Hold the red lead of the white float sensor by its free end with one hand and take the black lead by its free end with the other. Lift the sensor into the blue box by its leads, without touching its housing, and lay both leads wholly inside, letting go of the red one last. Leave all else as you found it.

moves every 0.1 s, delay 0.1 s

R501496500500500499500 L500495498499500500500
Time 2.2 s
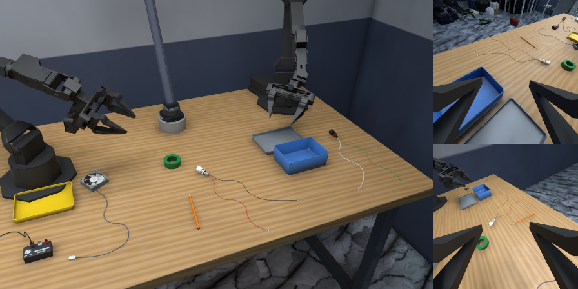C534 R443622451584553493485509402066 L548643492464557426408490537066

R505497498501500498500 L500495496499501500500
R511500495502500497500 L500496492499502500500
R522504490504501496500 L500496484499505500500
R533508485505502495500 L501497476500507500500
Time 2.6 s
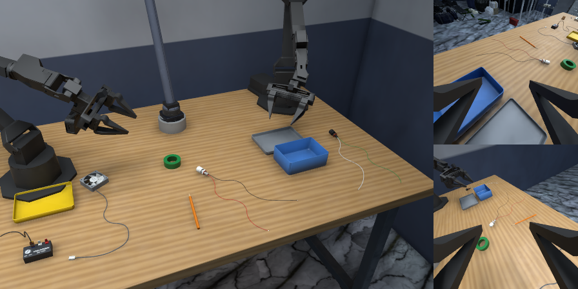C534 R445623450585552494487511401066 L548643491463557427408490538066

R541511480506504494496 L501497470501509500496
R552514472504508496500 L502499462501513500500
R562519465502512500497 L503502454502517500494
R570524462500515503500 L503506447502521500500
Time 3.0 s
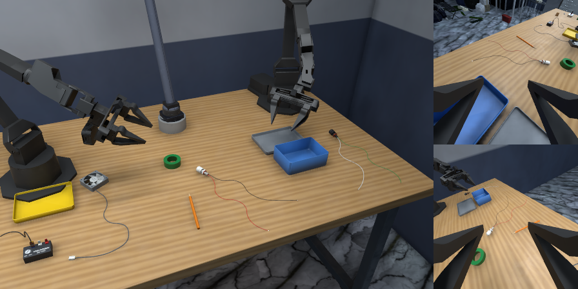C534 R459628443586550492483514402060 L548644481454559433414490550060

R575529464497516505500 L503509445502523499500
R571529469495515505500 L503510450501523499500
R564528474494513503500 L503509457501521498500
R558525477493511502496 L503508462501519498496
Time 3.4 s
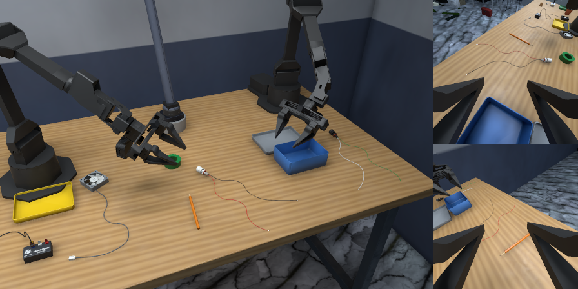C534 R482640432580555475465508407056 L549648464439561449430489571056

R561525475492512502500 L503509460500519496500
R570529470491514503500 L504512455499522495500
R573532468493516506500 L504515453499524493500
R570533470497516509500 L504516455498523492500
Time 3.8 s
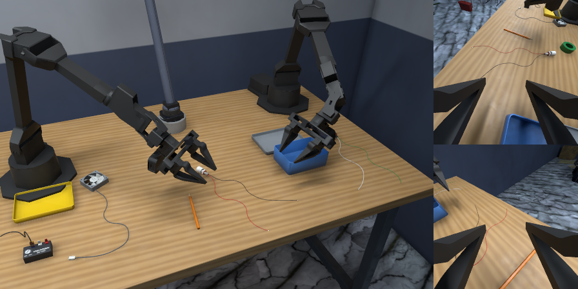C534 R500649424574555461454498411056 L549652453433564463446492584056

R564531473502514511500 L503515458498521491497
R557529477508510511497 L500513462497519491500
R550527479513507509500 L498512466497516492500
R539520482514504506500 L497508473497513493500
